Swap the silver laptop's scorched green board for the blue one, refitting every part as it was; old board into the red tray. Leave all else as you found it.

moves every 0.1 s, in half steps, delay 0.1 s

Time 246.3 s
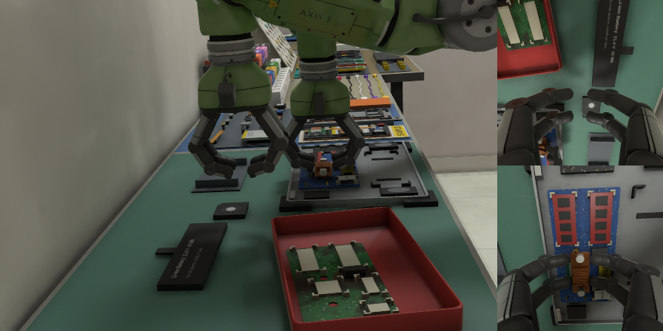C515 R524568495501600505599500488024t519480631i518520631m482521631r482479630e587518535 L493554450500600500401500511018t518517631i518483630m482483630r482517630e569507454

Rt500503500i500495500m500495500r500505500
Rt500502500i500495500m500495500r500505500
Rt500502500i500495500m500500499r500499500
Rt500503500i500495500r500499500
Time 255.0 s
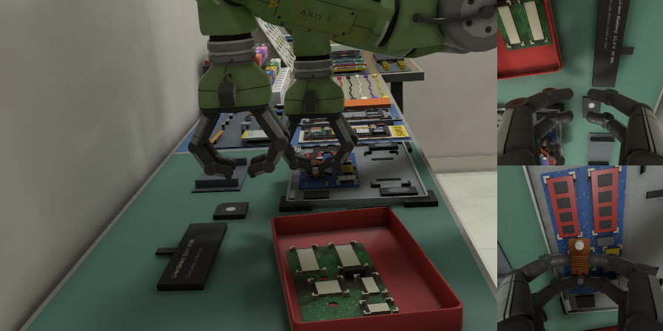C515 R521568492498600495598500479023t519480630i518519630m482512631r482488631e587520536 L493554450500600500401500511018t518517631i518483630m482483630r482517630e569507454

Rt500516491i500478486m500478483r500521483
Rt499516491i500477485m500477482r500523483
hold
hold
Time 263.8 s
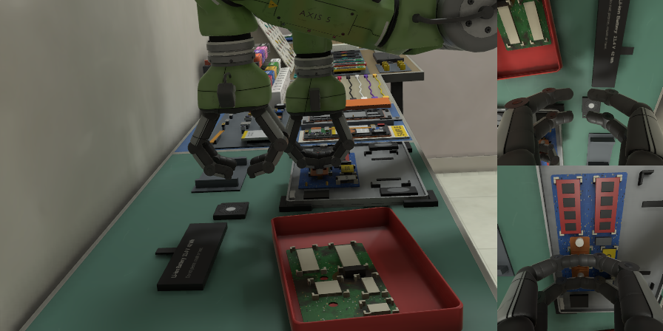C515 R522567492500600500599500489000t518494629i518503629m482505630r482495630e586518534 L493555450500600500401500511018t518517631i518483630m482483630r482517630e569508454

R504486520506500499500
R507496536514500498500
R506504528515500500500
R503510512511500500500
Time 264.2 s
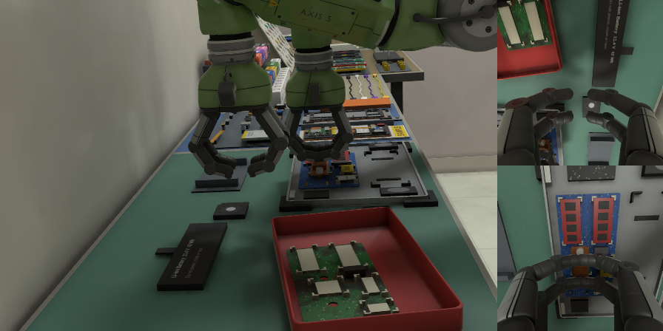C515 R523565497501600506599500488000t518494629i518503629m482505630r482495630e586517535 L493554450500600500401500511018t518517631i518483630m482483630r482517630e569507454

R503512501506500499500
R504514500t500513490i500480484m500478483r500522483
R506516504500500500500t500509493i500485489m500483488r500517488
R507520506497500499500t500505496i500491494m500489493r500511493
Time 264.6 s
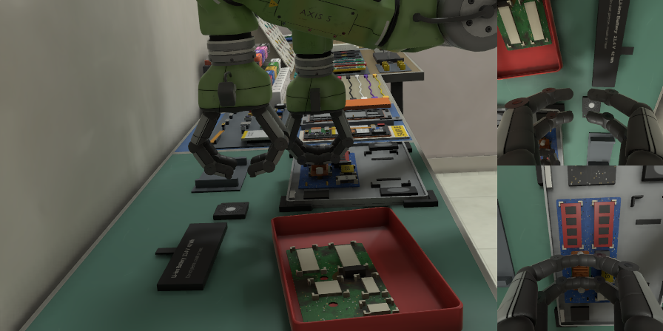C515 R523566497500600509599501489000t518494629i518503629m482505630r482495630e586516534 L494554450500600500401500511018t518517631i518483630m482483630r482517630e569507454

R507524506495500498500t500500499i500498498m500496498r500504498
R508526508493500499500t500498500i500501500m500499500r500501500
R509528507491500499500m500500501
R509530507488500498500t500503498i500496497m500495499r500505499
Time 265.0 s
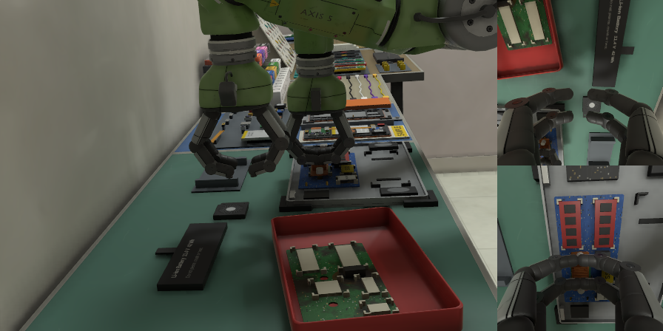C515 R523567497499600503599501489000t518491629i518504629m482505627r482494628e587518536 L494554450500600500401500511018t518517631i518483630m482483630r482517630e569507454

R510530509490500498500t500510495i500487492m500486493r500515492
R509532507495500498500t500515491i500479485m500478485r500523484
Rt500515492m500477485r500524484
R509530507
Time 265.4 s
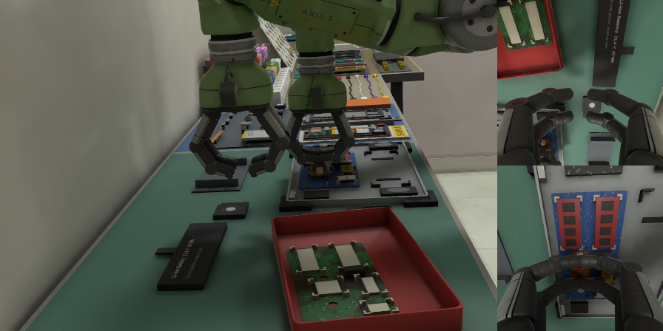C515 R523568497498600496599502489000t518493626i518504626m482505627r482494628e589520538 L494554450500600500401500511018t518517631i518483630m482483630r482517630e569507454

Ri500478486
Rt500498504i500502504m500501503r500499503
Rt500501504i500501504m500500503r500501503
R508526508r500501502
R507518506i500500503m500499502r500502502
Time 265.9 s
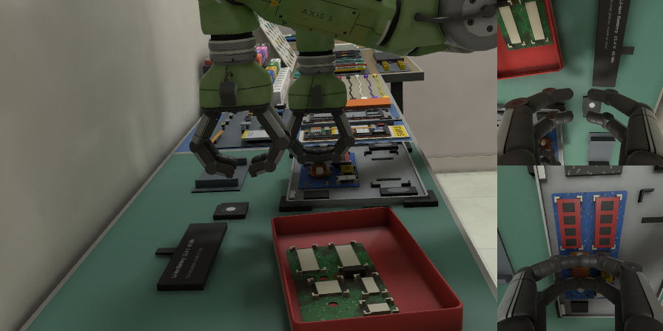C515 R523567497498600496599502489000t518493628i518505628m482505629r482494629e589520538 L494554450500600500401500511018t518517631i518483630m482483630r482517630e569507454

R504510505503500497500t500502503
R502500504506500498500t500502502
R501492502506500498500t500504497i500491495m500490494r500510494
R502486499t500511491i500481487m500480486r500519486
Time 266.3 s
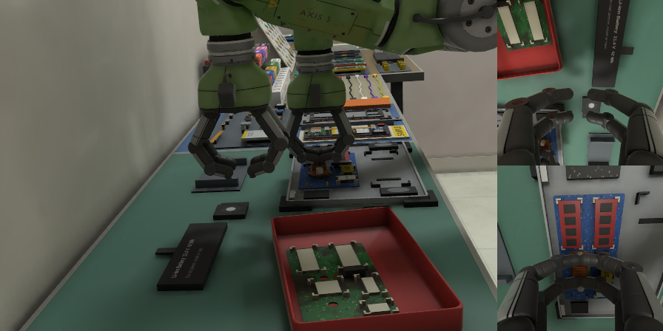C515 R523566497500600500599500489000t518494631i518507631m482506631r482494631e588519537 L493555450500600500401500511018t518517631i518483630m482483630r482517630e569508454

R502486499t500516487i500475480m500474479r500525479
Rm500475480r500525480
Ri500477482m500476481
hold
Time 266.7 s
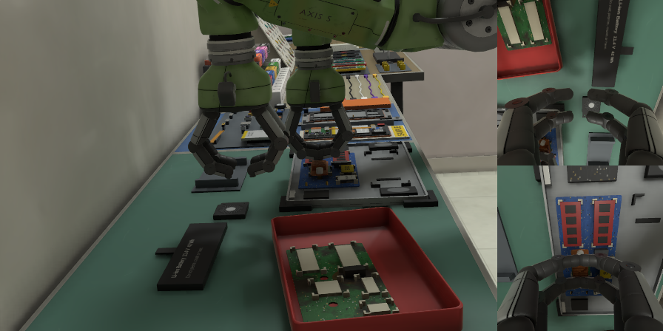C515 R523565497500600500599500489000t518495629i518505629m482505630r482495630e587518537 L493554450500600500401500511018t518517631i518483630m482483630r482517630e569507454

Rt500514489r500524481
Rt500508493i500485489m500485488r500516488
Rt500493501i500503498m500503497r500498497
Rt500484502i500517501m500516500r500484500
Rt500484503i500519502m500518502r500482501
Rt501489501i500515502m500514502r500486502
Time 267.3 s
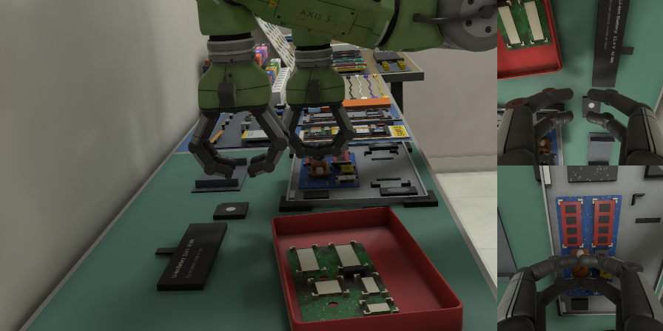C515 R523565497500600500599500489004t518488630i518508628m482509628r482491628e587518537 L493554450500600500401500511018t518517631i518483630m482483630r482517630e569507454

Ri500506501m500506501
Rt500499499
Rt500501499
hold
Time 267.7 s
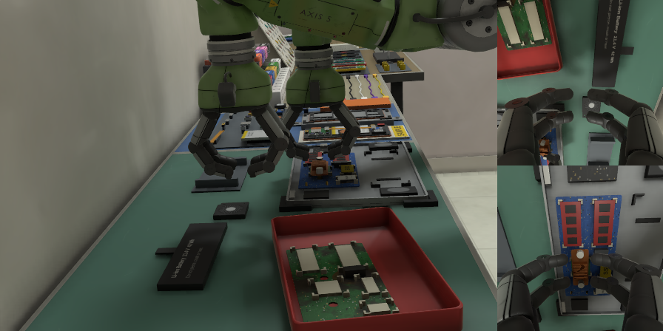C515 R523565497500600500599500489029t518478631i518522631m482522630r482478630e587518537 L493554450500600500401500511018t518517631i518483630m482483630r482517630e569507454

Ri500499500m500499500r500501500
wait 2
R503490501t500494500i500506500m500506500r500494500 L499504509t500506500i500495500m500495500r500505500
R502478504t500491501i500509500m500509500r500491500 L493510520t500511500i500489500m500489500r500511500
R500462511 L487520536t500515502i500485502m500485502r500515502
R499452522t500496500 L482530549t500511501
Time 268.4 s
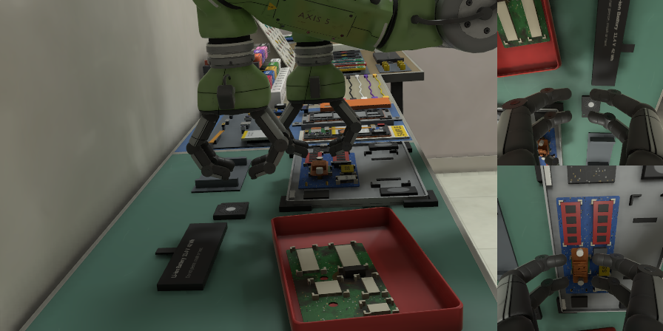C515 R523562497500600500599500489037t519473631i518526631m482526630r482474630e587517537 L493556451500600500401500511028t518522631i518479630m482479630r482521631e568508455

R495462548 L481540552i500493501m500493501
R491478576 L482544545
R489490596 L490536528r500501500
R490496598 L497524514
